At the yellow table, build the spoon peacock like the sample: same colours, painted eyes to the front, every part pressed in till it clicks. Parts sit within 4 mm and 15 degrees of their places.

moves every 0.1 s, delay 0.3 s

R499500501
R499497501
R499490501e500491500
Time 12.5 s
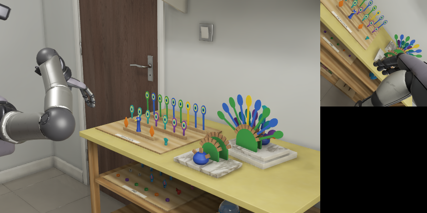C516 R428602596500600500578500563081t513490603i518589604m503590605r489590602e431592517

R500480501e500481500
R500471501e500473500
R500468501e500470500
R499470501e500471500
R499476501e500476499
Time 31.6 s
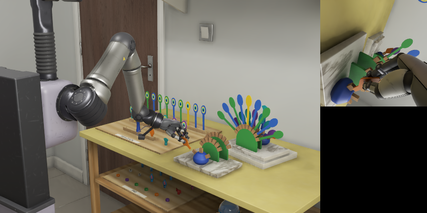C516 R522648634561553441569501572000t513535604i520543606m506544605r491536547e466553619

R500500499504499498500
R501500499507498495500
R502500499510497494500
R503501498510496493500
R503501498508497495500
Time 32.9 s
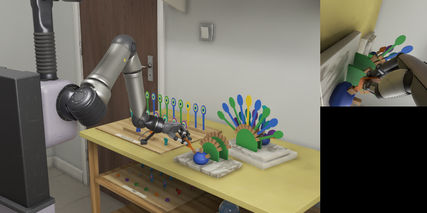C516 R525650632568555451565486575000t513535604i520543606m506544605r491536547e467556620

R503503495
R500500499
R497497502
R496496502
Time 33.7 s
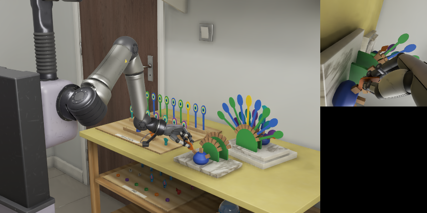C516 R527651631568555451565486575000t513535604i520543606m506544605r491536547e468557621

hold
R498498500t504520491i497488495m499490495
R499498500t500501500i500499500m500499500
R498498501t500499500i500501500m500501500
R497498502t499498500i499503500m499502500
R493494506t500497499i499506500m500503499
R488489511t500494499i499509499m499507499r500499502
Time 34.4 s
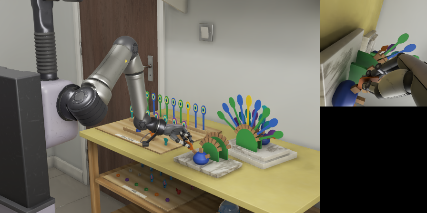C516 R527651631568555451565486575000t514534604i522544606m507545606r491536547e468557621

R484486515t500494500i500510499r500499504
R482486518501500501500t500496500i500509499m499504500r500498506e495489494
R482488521503500504500i500503499r500499505e500488491
R481490526506501508500i499499500r500499504
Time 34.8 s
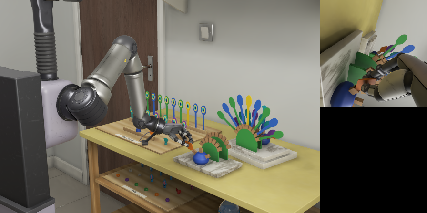C516 R525650633568555451565486575006t513530604i520548607m506549605r491536547e467556621

R478490533509501513500t500500501r500500503
R474490540511501517500i500499500
R471489546513501519500
R469489551514501521500
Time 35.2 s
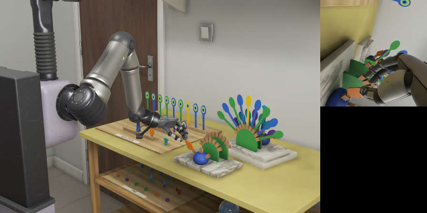C516 R520646639566558452566486574015t513526604i520554605m505553605r492534553e466552618

R467490555515501522500e512497490
R466492559515501522500e514503495
R465496561515501522500e514511502
R465500563514501521500e512517509
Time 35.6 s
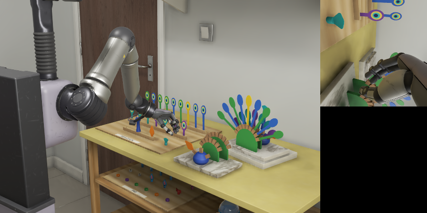C516 R511644653552575460569490572015t513526605i520553605m505553605r491534555e467548614

R467504560513501519500e509521513
R470508555511501517500e507524516
R476510544509501513500e504523515
R482511533507500510500
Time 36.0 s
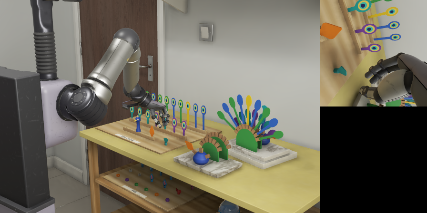C516 R500643672532591473572495569015t513526605i520553605m505553605r491534555e471550614

R489508520505500506500
hold
hold
hold
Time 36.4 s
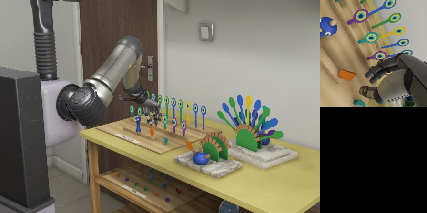C516 R491646688517597482573500568015t513526605i520553605m505553605r491534555e472557619

hold
R499507500
R499514500
R499520500
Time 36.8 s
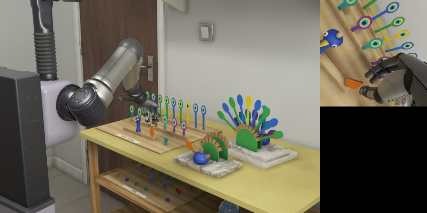C516 R490647690514598485573500568015t513526605i520553605m505553605r491534555e472559620

R499520500500499500500t500505500i500496500m500496500
R499517500t500506500i500495500
R499512500t500506500i500495500m500495500
R499509500t500506500i500494500m500495500
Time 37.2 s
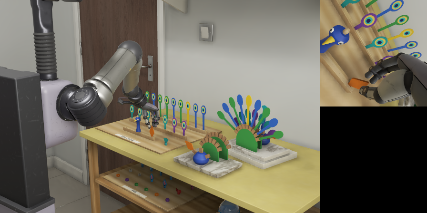C516 R490652691514598485573500568014t513526605i520553605m505553605r491534555e472561621

R499506500t500506499i500494500m500495500
R499505500i500494499m500495500
Rt500509497i499496498m500497498
R500497499t503524489i497489495m499490494r500500498
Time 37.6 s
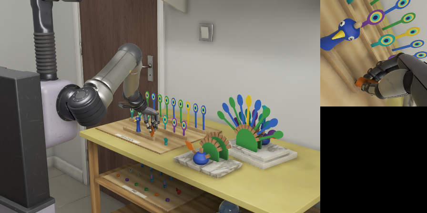C516 R490656691514598485572500569002t513533605i520547606m505547605r491534555e472563623

R500490499t506536477i495484491m498485489
R501484498t507539474i494481490m498482488r500500497
R502479496e506488490
R507477489502500502500t506537475i494480489r500500498
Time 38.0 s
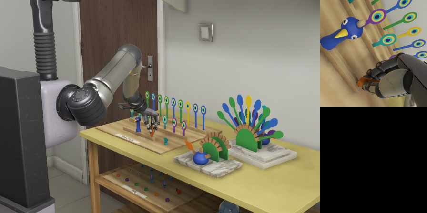C516 R490656691514598485572500569000t513535605i521544605m505545605r491534554e472564624

R513476481504500504500r500500498
R522472471508500506500r500500498
R529468461510501508500
R535465454512501509500r500501498
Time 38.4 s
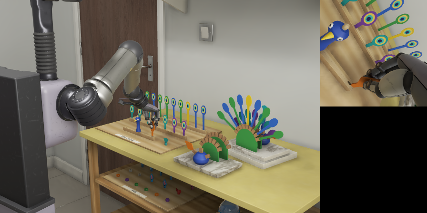C516 R491650689513598486572500569000t512536604i521545605m506545605r491534552e473561621

R538465449513501510500e534473429
R539467447513500511500
R540469446514500512500r500501498
R540472445514500512500
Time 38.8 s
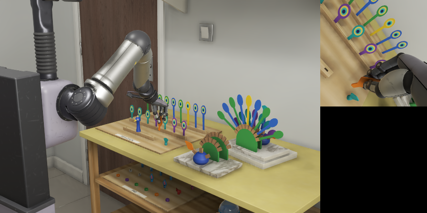C516 R500641678505600497573499569000t512536604i520545605m506545605r491534549e480550607

R541475444515501512500
R541479443515501512500e521517412
R541483445515501512500e520530413
R532490456512500509500e516534428
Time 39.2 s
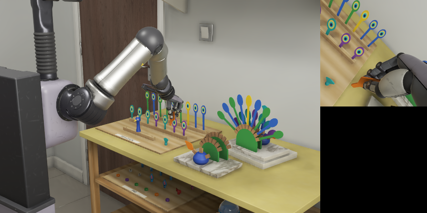C516 R513631661493599512573497568000t512536604i520545605m506545605r491535547e490545582

R522495469508500507500
R514499479505500504500
R511499484504500503500
R511500485504500503500
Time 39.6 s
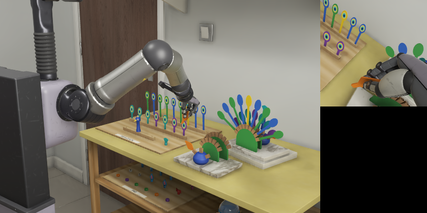C516 R525626645481594527574496567000t512536604i520545605m506545605r491536547e497552555

R509500486504499503500t508536476r500501500e507534473
R506501489504498504500e513565466
R511500484504500504500e513600461
R519502475506501505500e505624463
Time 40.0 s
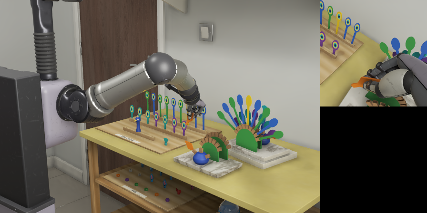C516 R529626640477592532574495567000t512536604i520545605m506545605r491536547e499560544

R527506465508502506500e492619471
R530512458510502508500e482596479
R531521452512501510500e476570482
R533528448513501511500e475545481
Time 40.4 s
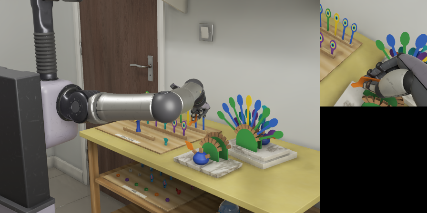C516 R533626634473589537574495567000t513536604i520545605m506545605r491536547e502585533

R533534446513501511500e478527482
R531537450512501509500e483515486
R525537458510501507500e488513492
R519535467508501506500e493508496
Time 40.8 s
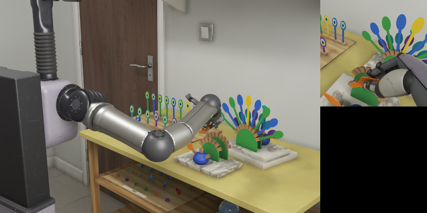C516 R543632620464580548575495566000t513536604i520545605m506545605r491536547e496611527

R512530477506500504500e496506498
R507523485504500503500
hold
hold
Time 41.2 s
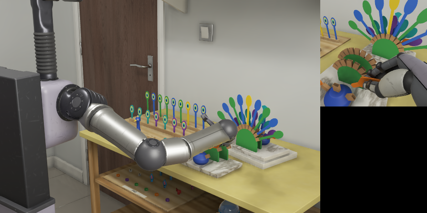C516 R551643607458571557576494564000t513536604i520545605m506545605r491536547e492616523

hold
R499500501
hold
hold
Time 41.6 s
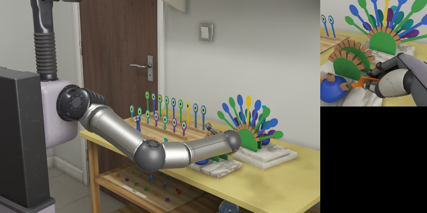C516 R552648604457568559577493564000t513536604i520545605m506545605r491536547e491617523

R499501502500501503500
R498504503501502507500
R497505504501502508500
R495505505
R495504505
R493505506500500501500
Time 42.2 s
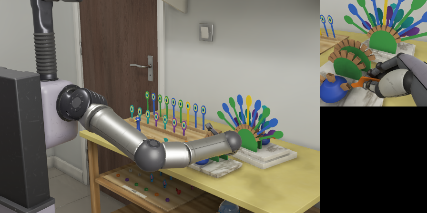C516 R552648604455567559577495563000t513536604i520545605m506545605r491536547e491617523

R492506507
R491506509
R491506509
R492506509
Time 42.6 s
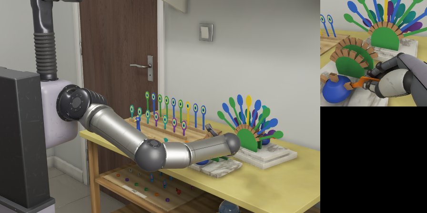C516 R550650606453564560578499563000t513536604i520545605m506545605r491536547e492617523

R494505507
hold
R498502502
R501499498
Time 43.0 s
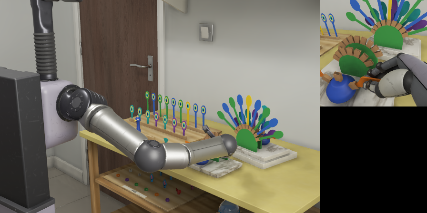C516 R548652608453564561578498562000t513536604i520545605m506545604r491536547e491618523

R502498497
hold
hold
hold
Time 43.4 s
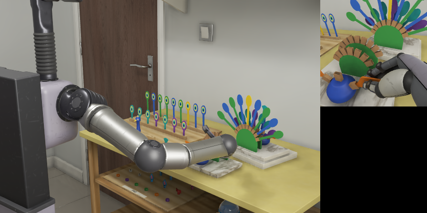C516 R548652608453564560578499563000t513536604i520545605m506545604r491536547e491617523

R500499500t506532481i495482491m498484490
R500500501t502514494i498492497m499493496
R500499500t500499500i500501500m500501500
R501497499t500498500i500502500m500502500
R504491496t500497500i500503500m500503500
R506484494t500497500i500504500m500503500
R507478493t500493500i499506500m500506500r500499503
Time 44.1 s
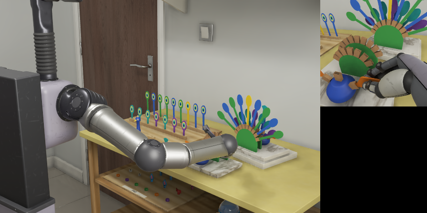C516 R548651608453564560578499563000t513535604i521546606m505546605r491536547e492617523

R505476495500499499500t500495500i499503500m500502500r500498505
R499475503499496497500t500489500i500510500m500509500r500498506
R491474513499492494500t500488500i500511500m500511500e505493503
R481470526498488491500r500499503
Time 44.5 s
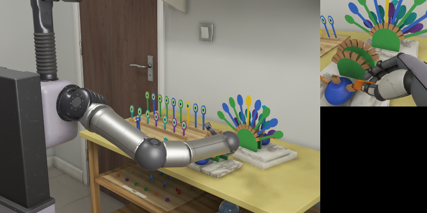C516 R550648606453564560578499563008t513530605i520550606m506550605r491536548e492616523

R473466537498484488500e513477507
R466464545497481486500r500500502
R461465552497480485500
R458468556497479485500
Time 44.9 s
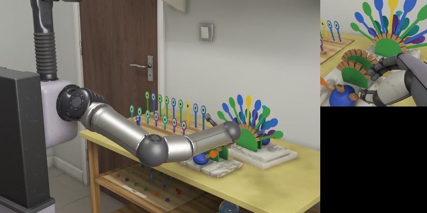C516 R549640609452567557574496568031t513518605i520561606m506561605r491534554e493613523

R456470558497479485500
R455474558497479486500
R454477559497480486500
R453481560497481486500
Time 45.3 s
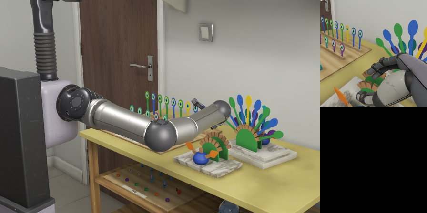C516 R540631621452575546559489580034t513516605i520562606m506563605r491534555e499602527

R452485561497481485500
R452488562497480485500
R451492562497480486500
R451495562498480486500
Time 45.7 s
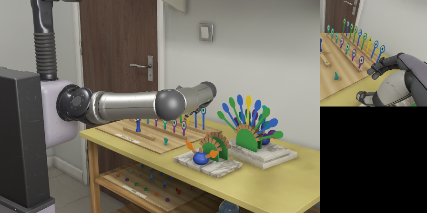C516 R524622641457585531535484592034t513516605i520562606m506563605r491534556e505582539

R450499562498480486500
R450502562498480486500
R450505561497480486500
R450509561497480486500
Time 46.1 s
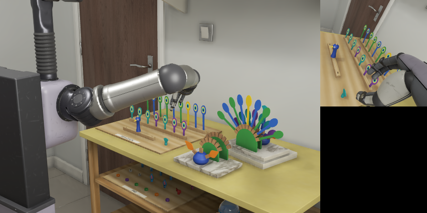C516 R510619660466592519511484598034t513516605i520563606m506563605r491534556e507569558

R450513560498480485500
R451518559498480485500
R453523557498480485500
R457528552498481486500
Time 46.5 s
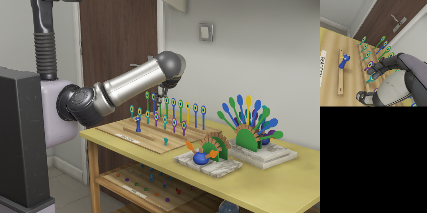C516 R496621679477597510487487598034t513516605i520563606m506563605r491534556e504563581

R461531545498483487500
R471532533498487490500
R480529521499491493500
R490520510
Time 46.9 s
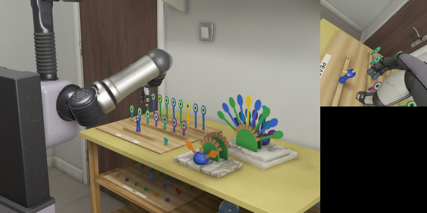C516 R482627697492600503465494593034t513516605i520563606m506563605r491534556e495566604

hold
hold
R499501500
hold
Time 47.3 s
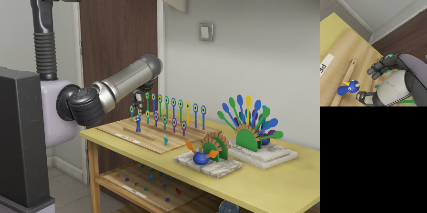C516 R474637706501600501453500588034t513516605i520563606m506563605r491534556e488572615

hold
R499499499
hold
hold
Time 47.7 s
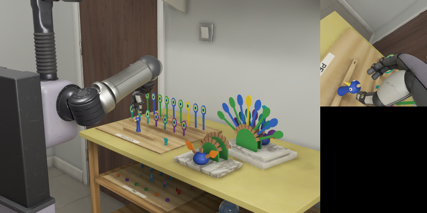C516 R474638707501600501453500588034t513516605i520563606m506563605r491534556e488573616

hold
R499506500
R499514500
R499520500500501500500
R500520500
R499519500
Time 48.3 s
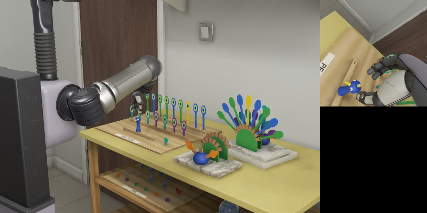C516 R474639706501600501453500588034t513516605i520563606m506563605r491534556e488573616

R499516500
R499511500
hold
hold
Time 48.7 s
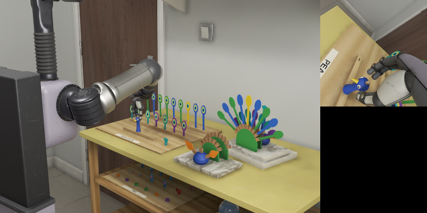C516 R474645707501600501454500589034t513516605i520563606m506563605r491534556e489576617

Rt500505500i500495500m500496500
Rt500506500i500494500
Ri500494500m500496500
Rt500505500i500494500m500496501
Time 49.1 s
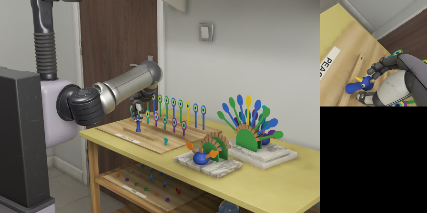C516 R475648707501600501454500589034t513516605i520563606m506563605r491534556e489578617

Rt500504500i500494500m500496501
Rt500504500i500494500m500495500
Rt500499500i500499500m500494500
Ri500500499m500494500
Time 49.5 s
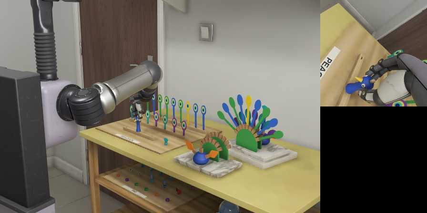C516 R475648707501600501454500589022t513522605i520555606m506557606r491534556e489578617

Rt500502500i499498499m500499500
Rt500511497i499493498m500498498r500500499
Rt501517496i499491498m499496497r500500497
Ri499491498
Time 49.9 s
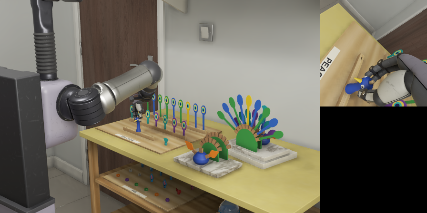C516 R475648707501600501454500589020t513520605i520554606m506552606r491534556e489578617

R499498500
R499493500i498490497m500495498r500500498
R499487500r500500498
R500482498r500500498
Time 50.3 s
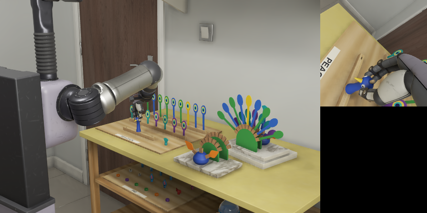C516 R475648707501600501454500589017t512523605i521553606m505552605r491534553e489578617

R502479495t502515496m500494498r500500498
R508478488r500500498e509487486
R514477479i498489497r500501498e515484477
R523475467t502516495r500501498e522482466
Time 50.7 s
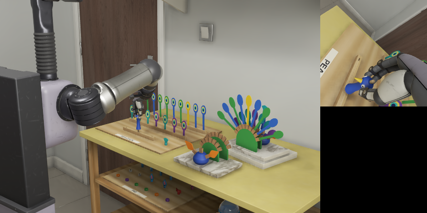C516 R475644707501600501454500589017t512523605i520553606m505552605r492534551e488576617

R530472457r500501498e526480456
R536472449t502517495i498489496
R538472445r500501499
R539474443t503518494i498488495m500493497
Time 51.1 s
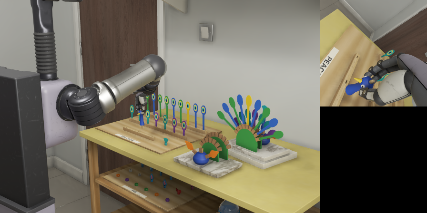C516 R480637700501600501454499589017t512523605i520552606m505552605r491535548e492572611

R540476442i498488496
R541479442
R541481441499499501500
R541485441
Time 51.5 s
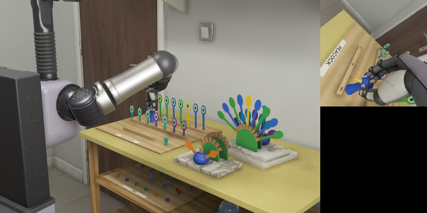C516 R492629683501600502454499589016t512523605i521552606m505552605r491536547e501566594

R541487441
R542491440e507515446
R542493440e505519448
R543497440
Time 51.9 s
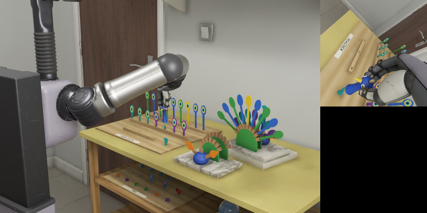C516 R505623664500600501453499588016t513524605i521552606m506552605r491536547e506565575

R543500440
R542504441
R541508443
R536511448499499500500
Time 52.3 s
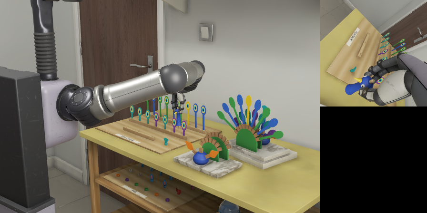C516 R519621645500600501453499588016t513524605i521552606m506552605r491536547e507570558

R531512456
R523513467
R516512477
R509509486i497487495m499494497
